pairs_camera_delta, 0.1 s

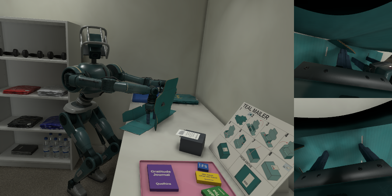R 29 152 1356, -5 97 24, -42 20 -88, 95. L 128 94 1450, 2 97 -25, -42 -22 -88, 0. Base. Camera 502, 7 -97 -25

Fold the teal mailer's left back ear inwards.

R: position x=-4 y=+17 z=+5 rotation rx=-0.7 ry=-1.2 rz=+0.6 grip=+1 | L: position x=+7 y=+7 z=-15 rotation rx=+0.9 ry=+0.5 rz=+0.2 grip=+1 | base forward=+0 left=+0 turn_left=+0.0
